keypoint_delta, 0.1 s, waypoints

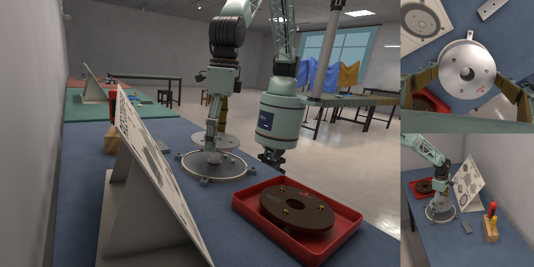R 72 245 702, 0 100 1, 26 -1 97, 165. Camera 336, 2 30 95, 100 -8 0

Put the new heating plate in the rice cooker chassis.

R502528492491499519512501477
